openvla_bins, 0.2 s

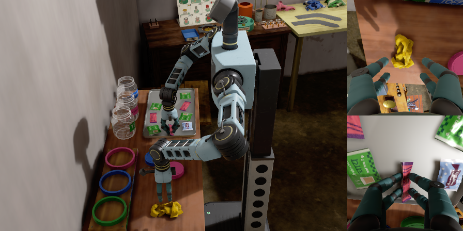R -16 72 2039, 6 81 59, 99 -11 5, 11, tips 19 -12 131, 19 15 132, -19 14 131, -19 -14 131. L -35 306 1554, 6 81 58, -4 -58 81, 66, tips 19 41 131, 19 -41 131, -19 -41 131, -19 41 131. Base. Camera 1272, -6 -81 -59

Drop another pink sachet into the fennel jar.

128 128 127 128 128 128 0 128 131 126 128 123 125 128 122 125 128 134 125 128 128 128 128 128 128 153 128 128 128 128 128 128 128 128 128 128 128 128 128 128 128
